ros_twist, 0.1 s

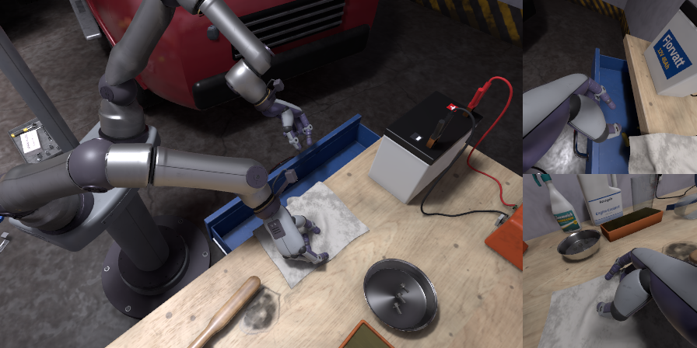R 744 -48 912, 60 38 -71, 44 -89 -11, 25, tips 16 18 136, 25 83 138, 6 37 98, -11 31 88. L 622 226 937, 59 -53 -61, -34 -85 40, 11, tips 17 -28 137, 25 -74 138, 5 -36 98, -11 -31 88. Camera 749 -414 1654, -22 56 -80, 94 35 -2

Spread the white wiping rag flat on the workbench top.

right_twist: {linear: {x: 0.129, y: -0.066, z: 0.001}, angular: {x: 0.04, y: -0.01, z: -0.03}}
right_gripper: {position: 0.026}
right_thumb: {thumb_x: 0.000, thumb_y: 0.000, thumb_z: 0.000}
right_index: {index_x: 0.011, index_y: 0.010, index_z: -0.004}
right_middle: {middle_x: 0.000, middle_y: 0.000, middle_z: 0.000}
right_ring: {ring_x: 0.000, ring_y: 0.000, ring_z: 0.000}
left_twist: {linear: {x: -0.043, y: 0.164, z: -0.044}, angular: {x: -0.29, y: -0.03, z: 0.53}}
left_gripper: {position: 0.011}
left_thumb: {thumb_x: 0.000, thumb_y: 0.000, thumb_z: 0.000}
left_index: {index_x: 0.000, index_y: 0.000, index_z: 0.000}
left_middle: {middle_x: 0.000, middle_y: 0.000, middle_z: 0.000}
left_ring: {ring_x: 0.000, ring_y: 0.000, ring_z: 0.000}
